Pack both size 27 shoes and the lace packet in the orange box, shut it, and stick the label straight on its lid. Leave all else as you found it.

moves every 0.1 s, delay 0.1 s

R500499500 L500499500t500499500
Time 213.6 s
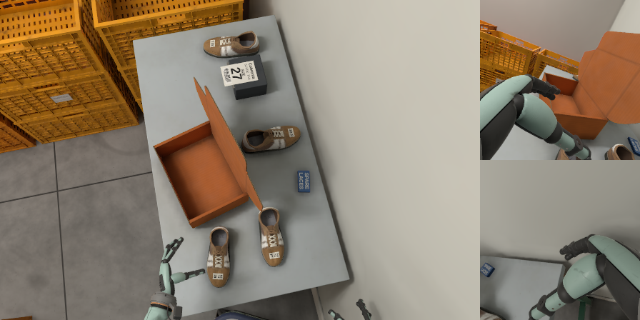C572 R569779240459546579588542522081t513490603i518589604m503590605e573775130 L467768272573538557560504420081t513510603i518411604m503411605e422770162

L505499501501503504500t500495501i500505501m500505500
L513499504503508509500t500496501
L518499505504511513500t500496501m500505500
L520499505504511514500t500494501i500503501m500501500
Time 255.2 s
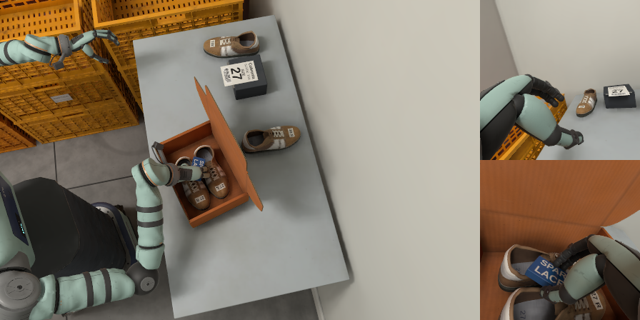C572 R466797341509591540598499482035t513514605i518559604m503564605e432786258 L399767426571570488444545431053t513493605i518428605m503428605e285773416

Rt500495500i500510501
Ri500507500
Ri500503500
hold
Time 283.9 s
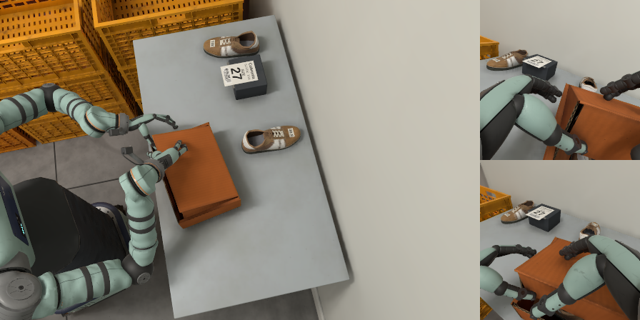C572 R444774348470578554592510537081t512492604i517587605m504589605e426791265 L442785362570550449441501419074t512503605i518417605m503417606e342797401

R493517498500499499500m498492501 L486499494t501496501m500501500
R493520498501500498500m498491501 L482493494t501488501i499506501m500503500
R494520498501500497500 L480489500t501482501i499509501m500504500
R496518498501500496500 L478486508t500489501i500506501m500503500e488493512
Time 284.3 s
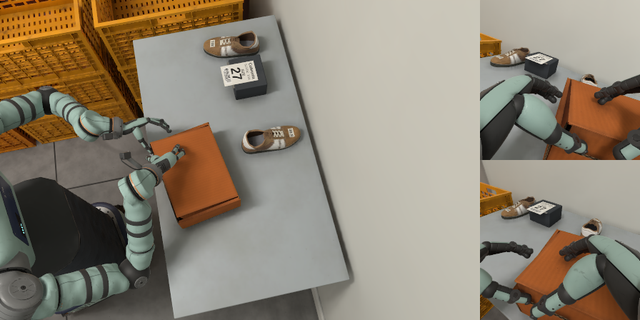C572 R442781348472579555592507537081t512492604i517587605m503585605e422797262 L436786360570550449441501419069t513500605i518420606m503419606e338800400

R497515499502500496500m499499500 L477482519t500492500i500505500m500504500e482487520
R498512499502500497500m500501500 L479482525t500494499i500505500m500504500e479484522
R498507499m500502500 L487488517t500507499i500498499e486489514
R499506500m499503501 Lt500500499i500501499m500505499e496496505
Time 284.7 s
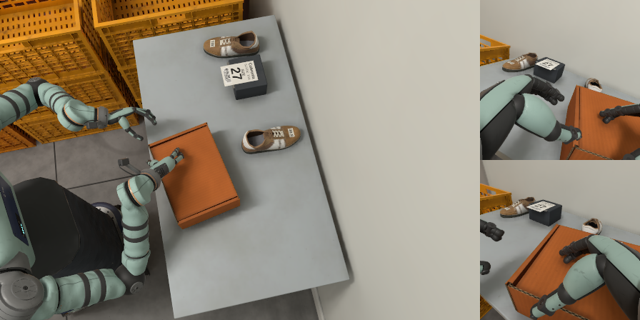C572 R441788347477579557593500537079t512492604i517587605m504581605e418802258 L427779367570550449441500419048t513487606i518428606m503424606e330795408

R501504501499500501500m498503501 Lt500509499i500496499m500500499
R501504501m497503501 L501499500m500499500
Rm496503501
Li500499500
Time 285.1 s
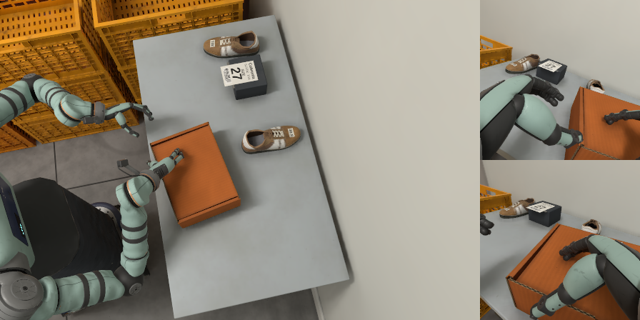C572 R441788347478579557593498537081t512492604i517587605m506586605e417803257 L426778369570550449441500419055t513493605i518426605m503426605e329794409

hold
R502495499t500508501i500494501m496493501 L506499507504501500500t500494500i500506500m500506500
R504481497500499502500t500513500i500488500m497487500 L515500520511503499500t500488500i500511500m500511500
R512474491502499501500t500513500i500488500m499489500 L521501529516505498500t500488500i500512500m500512500
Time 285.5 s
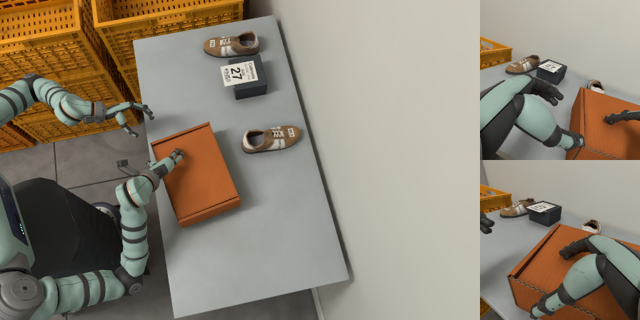C572 R441788347478579557593499538079t513494604i517585605m504586606e418803258 L426778370570551450441502419056t513495604i518426605m503426605e329794410

R522481481504499499500t500510500i500491500m500489500 L523500530518505498500t500493500i500508500
R529489474505498498500t500511500i500490500m500488500e504499481 L523501529519505498500t500492499i500505499m500503499
R532492473506498498500t500513500i500489500m500488500 L523503528519505497500t500501500i500502500m500502500
R533492473506498498500t500512500i500490500m500488500 L524506529518505497500t500497500i500503500m500504500
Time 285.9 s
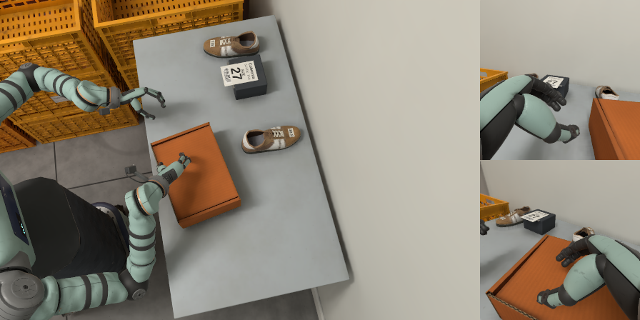C572 R450780340477576560592496539049t513509605i517571606m503570606e422800253 L437780384567562459435523428033t513483604i518438605m503437605e329786415

R533493474505498497500t500510500i500488500m500487500 L525508529518504496500t500493499i500506500m500503500e509489504
R533493474505499497500t500510500i500487500m500487500 L526509527518504495500t502479495i500514497m500507498
R532493474506499497500t500511500i500487500 L525511525518504495500t500499500i500501500m500501500
R532493474506498497500t500504500i500493500m500494500 L525511523518503495500t499506502i500496501
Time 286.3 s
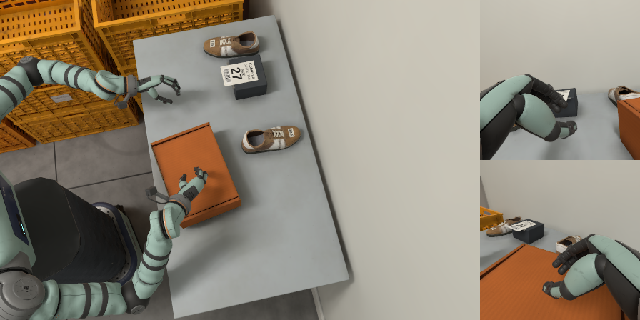C572 R465777329478572566590490542020t512522605i517556606m503554606e423799245 L448784397568567472432545442018t513474603i518446605m504442605e332781417

R532493474506498497500t500505499i500496499e503495492 L525511521518502495500t499510502
R524494479504499498500t501505498i500495498m500497499e502496497 L524511519518501496500
R510497490502500499500t500502500i500499500m500499500 L522510518518500496500
Rt500502499i500498499m500498499 L522509518519499496500
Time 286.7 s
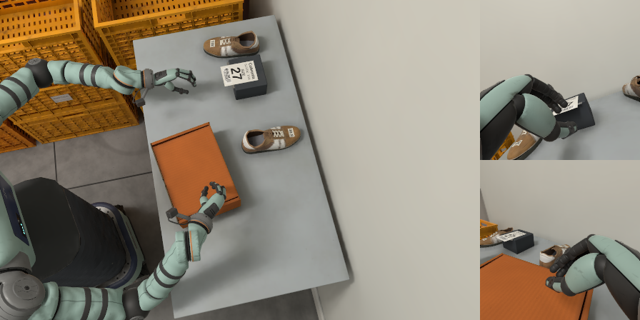C572 R479775319478567571589483543005t513530604i517547605m503548606e425797240 L459789408572568488433563460025t513480604i518442606m503442605e339781415

Rt500506498i500496498m500497498 L522509517519499496500
Rt500500501i500501501m500501500 L523508516518498496500
Rt500498501i500503501 L526507515517498496500
Rm500502501 L521506510513499498500
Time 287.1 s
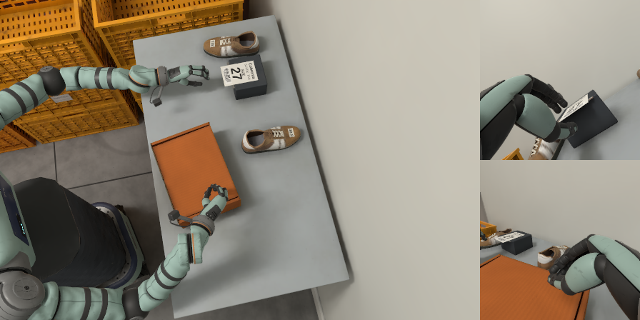C572 R479775319479567571589482543000t513534603i517545604m503546604e424797240 L470793417576565508438575479026t513480604i518442606m503441605e348784408

L509503504
hold
hold
hold
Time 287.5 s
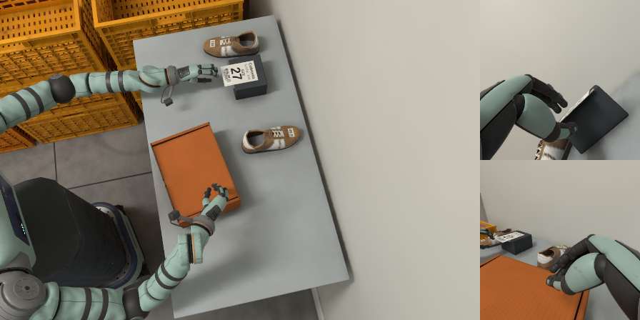C572 R479775319479567571589482543005t513531604i517548605m503548605e424797240 L475796420577562516439578487026t513480604i518442606m503441605e354786404

L499498499
R500499499
hold
hold
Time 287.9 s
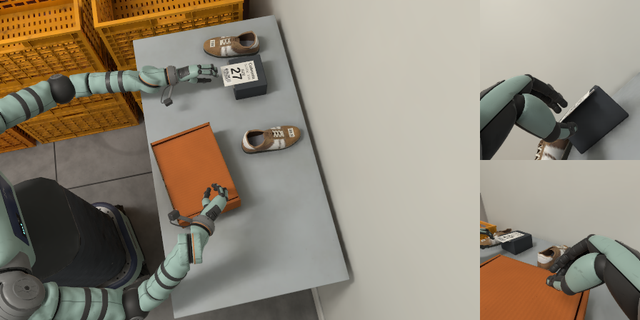C572 R479775319479567571589482543005t513531604i517548605m503548605e424797240 L475796420577562516439578487026t513480604i518442606m503441605e354786403

hold
R499499500 L510499502500499499500i500501500
L521499504t500496500i500504499m500501500
L524500504501500499500t500499500i500503500m500502500
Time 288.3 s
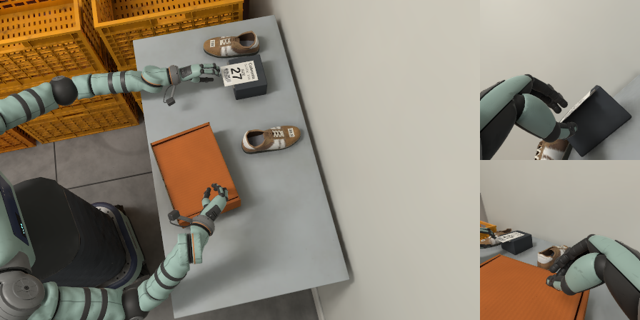C572 R479775319479567571589482543005t513531604i517548605m503548605e424797240 L479796421577562516440579487026t513480604i518442606m503441605e356786402

L522500503t500499500i500502500m500501500
L512500500500500500500t500495499i500504499m500502499
L502498499t500500501i500501500m500500501
Lt500496500i500503500m500501500
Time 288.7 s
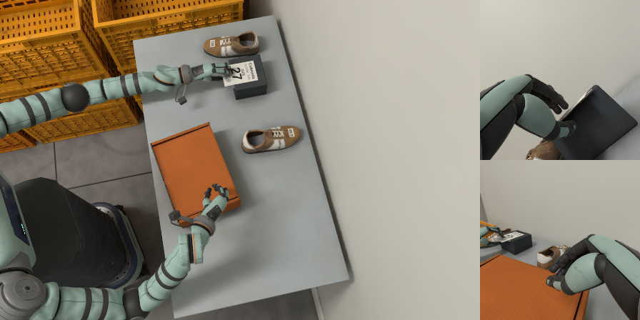C572 R480775319479567571589483543005t513531604i517548605m503548605e424797240 L487797422577561516440579487019t513476604i518447605m504443605e368781394

Lt500500501i500500501
Lt500495500i500504500m500505500
Li500505500
Lt500495500i500506500m500505500
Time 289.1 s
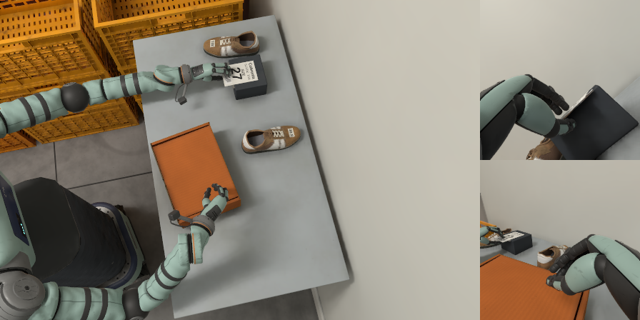C572 R479775319479567571589482543005t513531604i517548605m503548605e424797240 L487797422577561516440579487014t513474605i518449605m504446605e368781394

Lt500495500i500505500m500505500
Lt500495500i500503500m500505500
Lt500495500i500500499m500505500
Lt500497500i500500499m500505500
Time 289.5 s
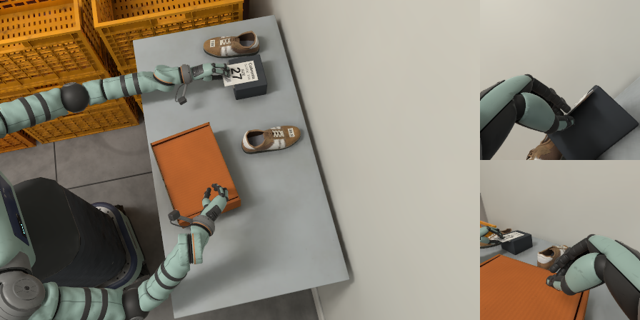C572 R479775319479567571589482543005t513531604i517548605m503548605e424797240 L486796422577561517440579487006t513470605i518452606m504451606e368781394

Lt500496499i500505499m500502499
Lt500492497i500507498m500503498
L499498500
L500488500
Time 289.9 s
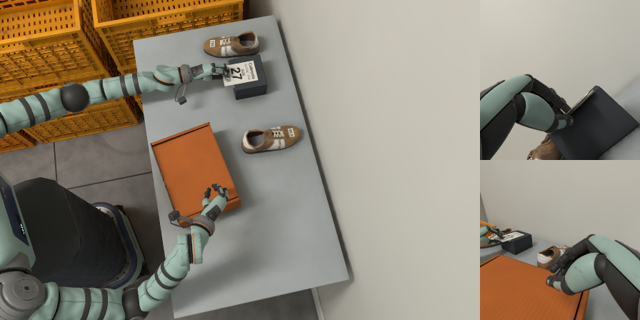C572 R479775319479567571589482543005t513531604i517548605m503548605e424797240 L486796422578561517440579487003t513468605i518454605m503452606e368781394

L501478500i499506498
L501473500t500495498i499506498
L500472500t501494498i499506498m500501499
L501472500t501493498i500506498m500502499
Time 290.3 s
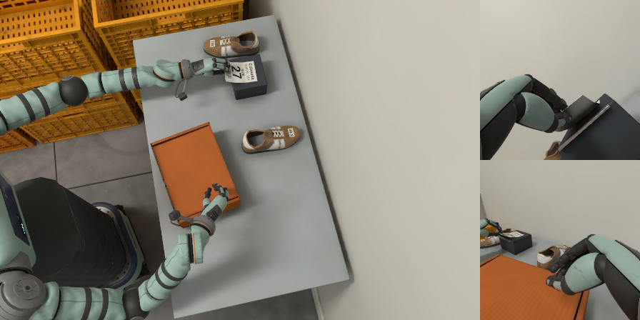C572 R480775319479567571589483543005t513531604i517548605m503548605e424797240 L488788423577561517440579487000t513465603i517456605m503454605e368777397

L502473500
L503473501i499506498
L504473501i499507497m500503498
L504473501t501493497
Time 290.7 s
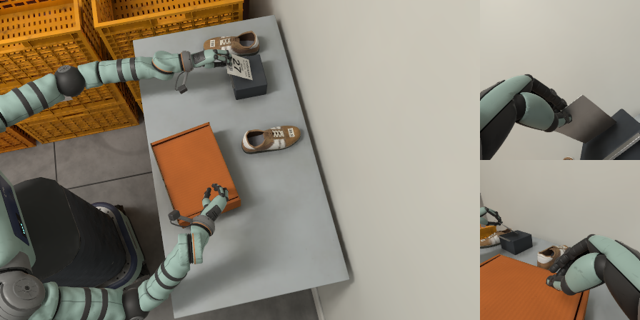C572 R479775319479567571589482543005t513531604i517548605m503548605e424797240 L490777423577561517440579487000t513465604i518456605m503454605e369768401

L503475500
L501484499
L499494499
hold
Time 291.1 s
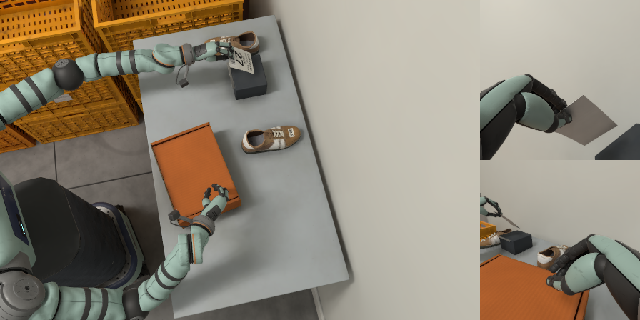C572 R479775319479567571589482543005t513531604i517548605m503548605e424797240 L491769423577561517440579487000t513465604i518457605m503455604e371760402

hold
hold
hold
L497498499
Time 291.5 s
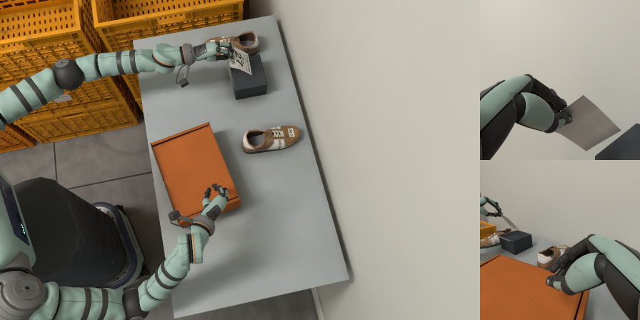C572 R479775319479567571589482543005t513531604i517548605m503548605e424797240 L491769423577561517440579487000t513465604i518457605m503455604e371760402

L496498499
L497498499
hold
hold
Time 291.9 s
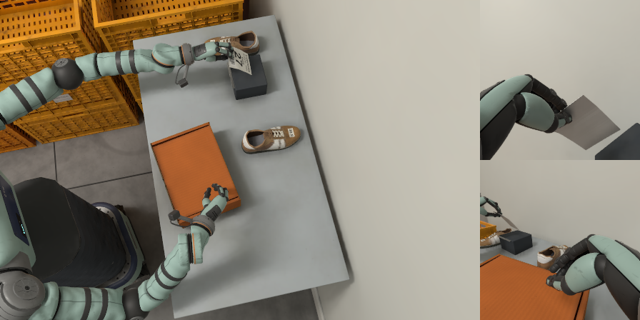C572 R479775319479567571589482543005t513531604i517548605m503548605e424797240 L491769423577561517440579487000t513465604i518457605m503455604e370760402

L497492490
L496487479
L494488466499499499500e496503503
L492492455
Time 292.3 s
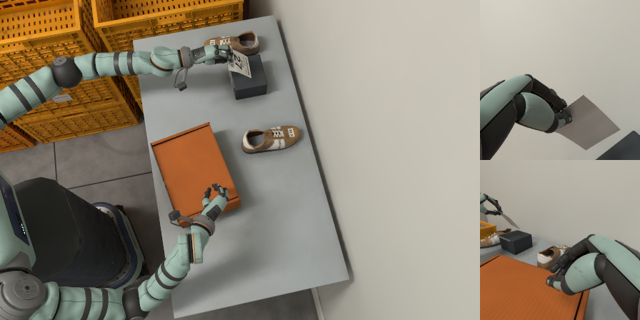C572 R479775319479567571589482543005t513531604i517548605m503548605e424797240 L490766417577561517440579487000t513465604i518457605m503455604e369760404

L491495450499499499500
L491496448498498499500
L489498448
L486498448499499500500e505515489
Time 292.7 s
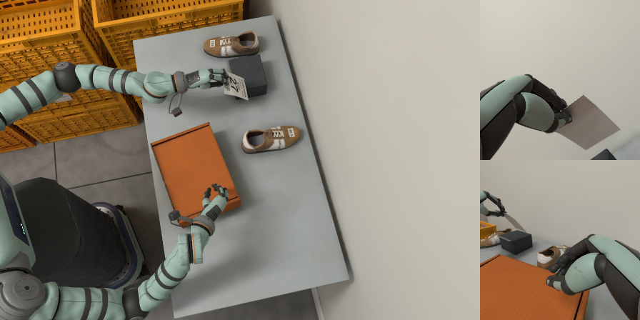C572 R479775319479567571589482543005t513531604i517548605m503548605e424797240 L487764395578560517442580483000t513465604i518457605m503455604e368766403

L483498449499498500500e505514488
L481498450500498501500
L479497451501498501500
L477497451501497501500
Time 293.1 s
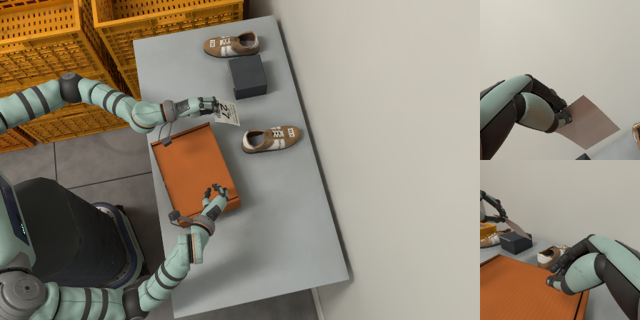C572 R479775319479567571589482543005t513531604i517548605m503548605e424797240 L480764373577561519442579481000t513465604i518457605m503455604e369773398

R499498500 L477495452501496500500
L477495453501495500500e511514471
L477496452501495501500
L478499453501496501500
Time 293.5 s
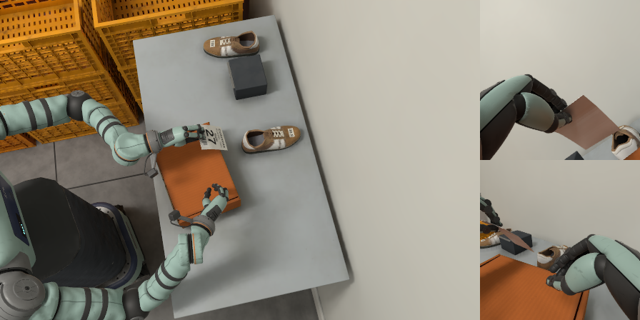C572 R479775319479567571589482543005t513531604i517548605m503548605e424797240 L470763352575561525443579479000t513465604i518457605m503455604e373781387

L483507463502496500500
L488513477t502493498i499507497m501503499
L493509489500499500500
hold
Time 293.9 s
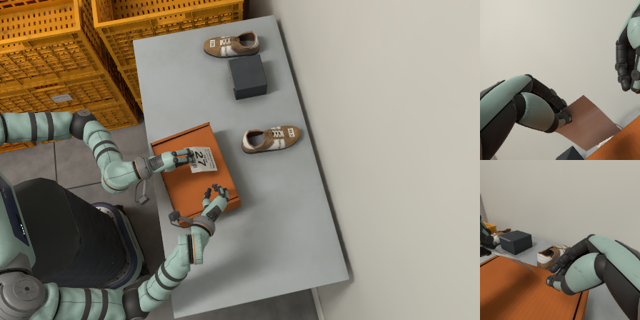C572 R480775319479567571589482543005t513531604i517548605m503548605e424797240 L464767338574561529443579478000t513465604i517457605m504455604e375788374

L499499500
hold
hold
hold
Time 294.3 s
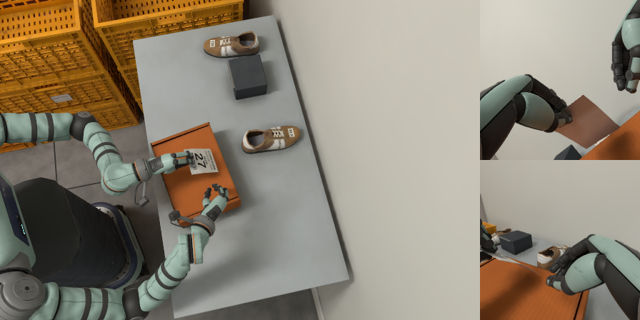C572 R480775319479567571589482543005t513531604i517548605m503548605e424797240 L464767337574561529443579477000t513465604i517457605m504455604e375789373

L499498502
L500499503
hold
hold
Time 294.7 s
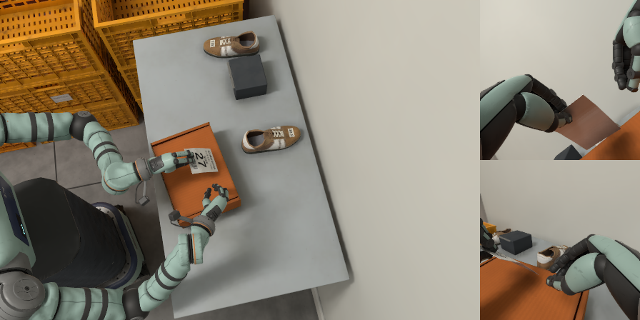C572 R480775319479567571589482543005t513531604i517548605m503548605e424797240 L464767338574561529443579477000t513465604i517457605m504455604e375789373

L498498500
hold
R497498505 L494505499e498501504
R495498512 L487517496500502500500
R492500521 L482524494
R488502529 L481524494500501500500
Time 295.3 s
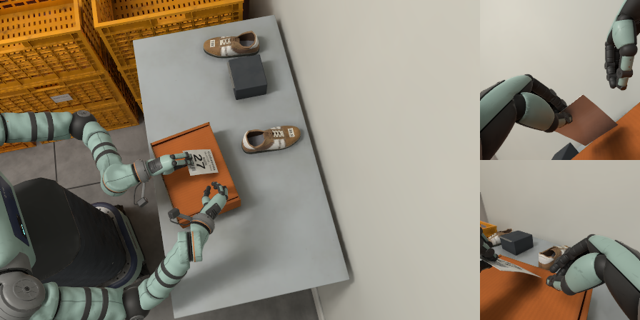C572 R479775321479567571589482543005t513531604i517548605m503548605e424797242 L462771337574561528443579478000t513465604i517457605m504455604e373791374

R487507532 L484521495
R487513531 L488518497
R489521526 L492514498
R491528518 L496507499e498500503
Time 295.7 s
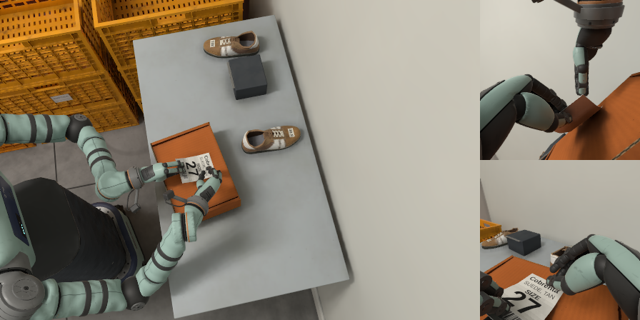C572 R474779334479567571589483543005t513531604i517548605m503548605e422799249 L455781334574561528443579479000t513465604i517457605m504455604e367798374

R494523510 Lt501496499i500504499m500502499e501497503
R497510503 Lt500499500i500501500m500501500
Lt500501500i500499500m500499500
R499503501 Lt500502500i500498500m500497500
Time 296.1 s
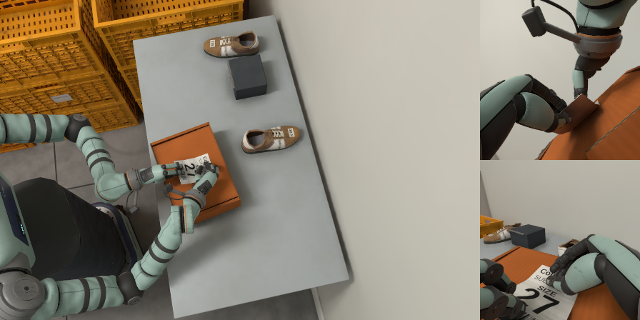C572 R472787339479566572589482543005t513531604i517548605m504548604e418803252 L454783334574561528443579479000t513466604i517456605m504455604e366798375

Rm500500501 L500499500t500502500i500498500m500497500
Lt500503500i500497500m500496500
Lt501508500i500492500m500493501
Rm499501502 Lt501509500i500492500
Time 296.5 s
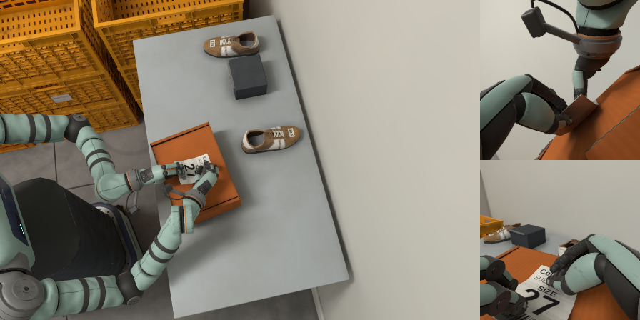C572 R472787339479566572589482543004t513531604i517548605m504547604e418803252 L455783334574561528443579479003t512468604i517454605m504452604e366798375

Lt501509500
Rm499502502 Lt501507500
Rm499502503 L493496498m499499500
L480491493t500502500
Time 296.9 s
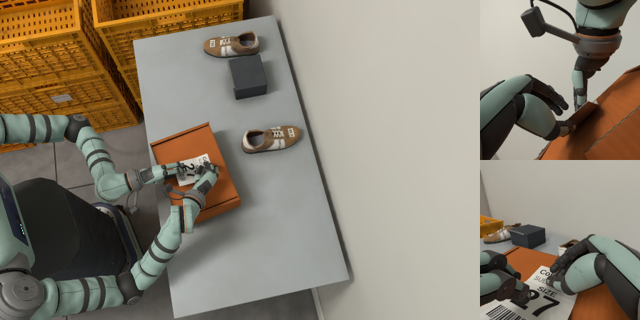C572 R472787339479566572589482543004t513531604i517548605m504547604e418803252 L455783334574561528443579479019t513478604i517446605m504446605e366798375

Rm499506504 L478490492i500499500
Rm499512506 L487493495t499499500
Rm499515507 L495496498
Rm499514506 Lt499498500
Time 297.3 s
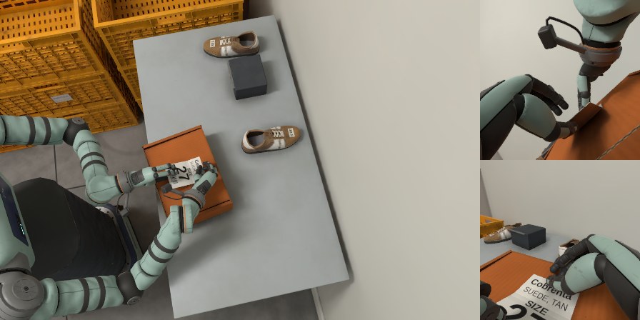C572 R471787339479566572589482543001t513531604i517548605m504541602e418803252 L448781331574561528443579479021t513480604i517446605m503446605e364801373

Rm499512505 Lt499498500
Rm499510505 Lt499497500
hold
L501499500t500498500
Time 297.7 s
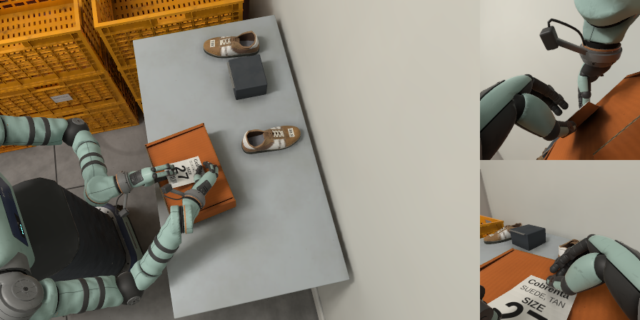C572 R471787339479566572589482543006t513531604i517548605m504550606e418803252 L448781331574561528443579479019t512477604i517445605m503446605e364801373

hold
Rm499504502
Rm499503502
Lt501500500
R500503501m498502501
R499498502499499501500m498501501
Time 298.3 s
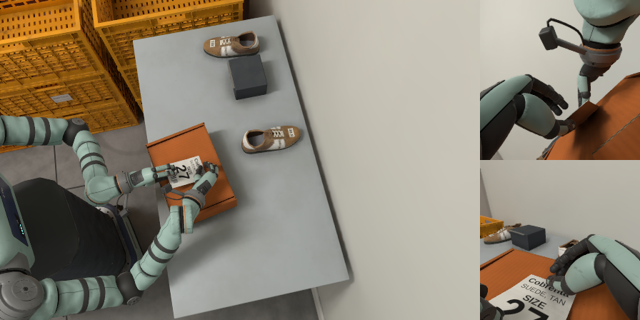C572 R471787339479566572589481543006t513531604i517548605m504551607e418803252 L448781331574561528443579479017t512475604i517445605m503446605e364801372

R496493503499498501500
R487493499m499500501 L499499500
R479496493m501498499e491508495
R482503493m501497498e489510496
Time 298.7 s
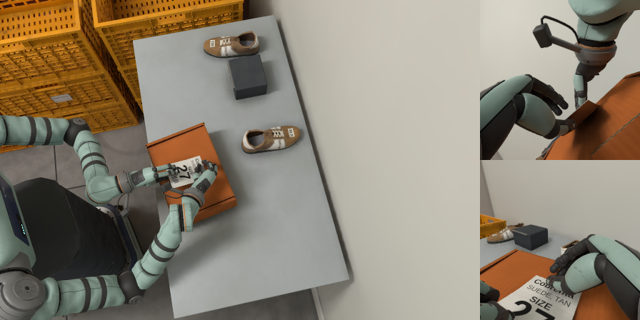C572 R470786340477567571588483544007t513531604i517548605m502552608e418803252 L449781331574561528443579479017t513475604i517445605m503446605e364801372

R491508497m501497498
R498507499 Lt500501500
R500504500
L496496499
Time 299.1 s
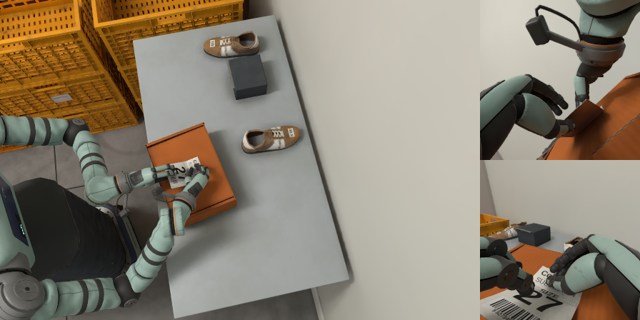C572 R465787338478566571588482544005t513531604i517548605m504549605e415806250 L448781331574561528443579479017t513475604i517445605m503446605e364801372

Rm500499500 L492492497
L490489496
L490489496t499499500e501499499
Rm499506504 L492493498e502499500
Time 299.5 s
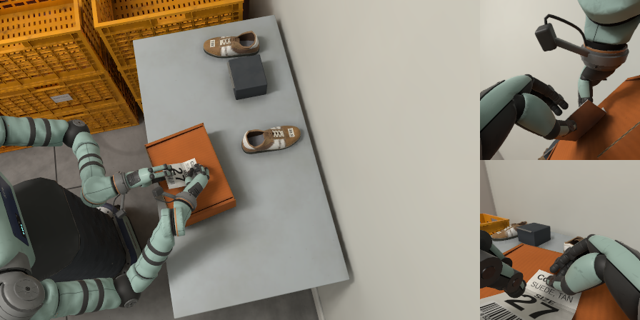C572 R465788338478566571588482544002t513531604i517548605m504543602e415806250 L446778330574561528443579479019t513477605i517445605m503446605e364801371

hold
hold
Rm500506503
Rm500507504 L499499500
